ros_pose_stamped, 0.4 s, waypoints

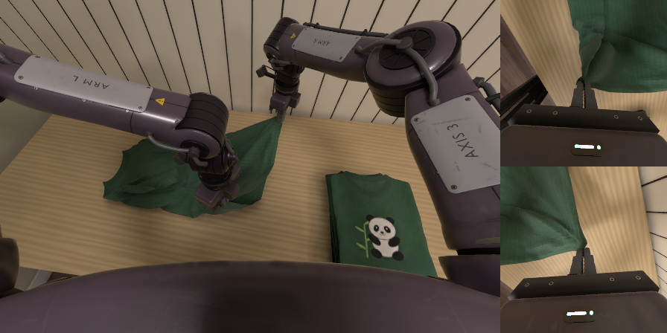R 645 -109 210, 0 0 -100, 86 -50 0, 2. L 342 67 222, 0 0 -100, 86 -51 0, 2. Base. Head 0 58. Camera 127 -4 736, 53 0 -85, 0 -100 0
right_pose: {position: {x: 0.6452, y: -0.1089, z: 0.2097}, orientation: {x: 0.867, y: 0.499, z: 0.002, w: 0.001}}
right_gripper: {position: 0.0023}
left_pose: {position: {x: 0.3418, y: 0.0670, z: 0.2221}, orientation: {x: -0.868, y: -0.496, z: 0.000, w: 0.001}}
left_gripper: {position: 0.0022}
base: {forward: 0.0000, left: 0.0000, turn_left: 0.000}
head: {pan: -0.003, tilt: 1.012}

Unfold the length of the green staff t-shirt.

right_pose: {position: {x: 0.6453, y: -0.1080, z: 0.2103}, orientation: {x: 0.866, y: 0.499, z: 0.002, w: 0.002}}
right_gripper: {position: 0.0012}
left_pose: {position: {x: 0.3414, y: 0.0679, z: 0.2221}, orientation: {x: -0.868, y: -0.497, z: 0.001, w: -0.001}}
left_gripper: {position: 0.0000}
base: {forward: -0.0012, left: -0.0584, turn_left: 0.034}
head: {pan: -0.005, tilt: 1.011}
